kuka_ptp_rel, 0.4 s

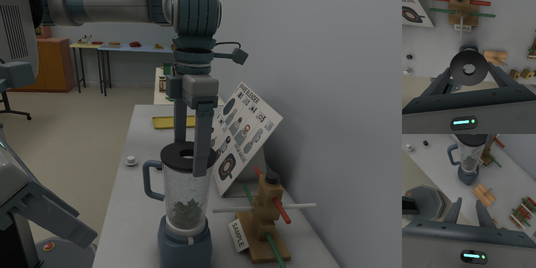R joints 103 80 -113 124 -86 52 -16, 511 -347 274, 28 41 -87, 83 -56 0, 44. L joints 94 -4 -95 69 -85 86 103, 629 -139 291, 0 -1 -100, 50 -86 0, 111. Torso joints 787. Base. Camera 709 -596 550, -12 90 -42, 99 15 6

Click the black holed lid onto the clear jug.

R: PTP_REL {A1 -0.03, A2 -0.13, A3 0.00, A4 -0.23, A5 0.15, A6 -0.01, A7 -0.14}
L: PTP_REL {A1 -0.53, A2 -0.21, A3 -0.37, A4 -0.38, A5 -0.39, A6 -0.40, A7 -0.16}
L: GRIP(98.8)
